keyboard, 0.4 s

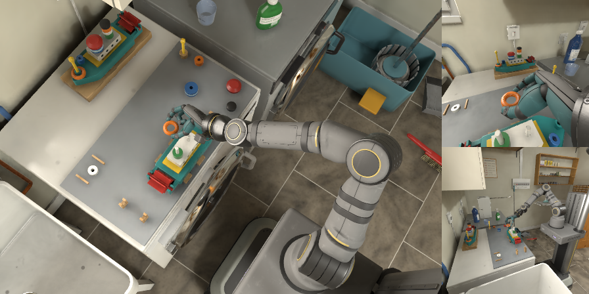R -78 1113 419, -71 67 -22, -30 0 96, 23, tips 13 15 104, 12 63 105, 6 37 58. Base. Camera 1264, 4 95 31, 100 -5 0

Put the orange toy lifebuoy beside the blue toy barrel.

> d62 f44 w40 q3 x15
